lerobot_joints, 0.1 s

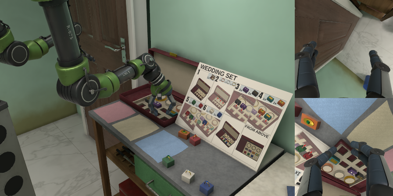R joints 4 -1 90 -36 -70 -114, 489 -310 887, 0 0 -100, -45 89 0, 34, tips 0 -26 146, 12 25 146, -12 25 147. L joints 0 14 85 0 -110 0, 596 221 955, 48 0 -88, -88 0 -48, 126, tips 0 75 145, 12 -74 147, -12 -74 147. Torso joints 784. Camera -424 -798 1514, 75 46 -47, 51 -86 -4
{"right_j1.pos": 4.0, "right_j2.pos": -0.8, "right_j3.pos": 90.4, "right_j4.pos": -35.8, "right_j5.pos": -70.2, "right_j6.pos": -114.2, "right_grip.pos": 27, "right_thumb_x.pos": 0.0, "right_thumb_y.pos": -26.3, "right_thumb_z.pos": 145.6, "right_index_x.pos": 11.5, "right_index_y.pos": 24.6, "right_index_z.pos": 146.4, "right_middle_x.pos": -11.5, "right_middle_y.pos": 25.1, "right_middle_z.pos": 146.7, "left_j1.pos": 0.0, "left_j2.pos": 13.7, "left_j3.pos": 85.1, "left_j4.pos": 0.0, "left_j5.pos": -110.2, "left_j6.pos": -0.1, "left_grip.pos": 100, "left_thumb_x.pos": 0.0, "left_thumb_y.pos": 75.2, "left_thumb_z.pos": 145.4, "left_index_x.pos": 11.5, "left_index_y.pos": -74.1, "left_index_z.pos": 146.5, "left_middle_x.pos": -11.5, "left_middle_y.pos": -74.1, "left_middle_z.pos": 146.5, "t1.pos": 784.3}

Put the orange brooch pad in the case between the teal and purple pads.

{"right_j1.pos": 4.8, "right_j2.pos": 0.1, "right_j3.pos": 89.4, "right_j4.pos": -37.7, "right_j5.pos": -76.7, "right_j6.pos": -105.3, "right_grip.pos": 27, "right_thumb_x.pos": 0.0, "right_thumb_y.pos": -25.8, "right_thumb_z.pos": 145.8, "right_index_x.pos": 11.5, "right_index_y.pos": 24.4, "right_index_z.pos": 145.8, "right_middle_x.pos": -11.5, "right_middle_y.pos": 24.7, "right_middle_z.pos": 146.9, "left_j1.pos": 0.0, "left_j2.pos": 13.7, "left_j3.pos": 85.2, "left_j4.pos": 0.0, "left_j5.pos": -110.2, "left_j6.pos": -0.1, "left_grip.pos": 100, "left_thumb_x.pos": 0.0, "left_thumb_y.pos": 75.2, "left_thumb_z.pos": 145.4, "left_index_x.pos": 11.5, "left_index_y.pos": -74.1, "left_index_z.pos": 146.5, "left_middle_x.pos": -11.5, "left_middle_y.pos": -74.1, "left_middle_z.pos": 146.5, "t1.pos": 784.3}
